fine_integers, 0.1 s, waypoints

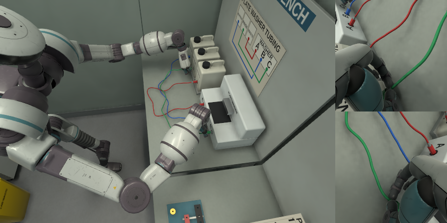R 796 11 900, 43 -34 -84, -7 91 -41, 0, tips 26 46 133, 30 67 135, 9 54 84. L 722 535 901, 34 30 -89, -17 95 25, 0, tips 25 -45 134, 29 -68 135, 9 -54 84. Base. Camera 590 -513 1894, -1 56 -83, 100 1 -1
79552,1075,89951,-2215,26621,-5426,0,2613,4603,13260,2952,6671,13481,891,5420,8404,72201,53452,90117,-1719,27343,4005,0,2535,-4501,13386,2928,-6846,13507,877,-5415,8395,0,0,0

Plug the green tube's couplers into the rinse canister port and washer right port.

81151,1283,89751,-2273,26681,-5530,0,2629,6153,12410,3035,5206,12563,891,5523,7967,74200,53663,90117,-1671,27397,3972,0,2625,-6222,12436,3031,-5362,12653,877,-5415,7995,-6,2,-3
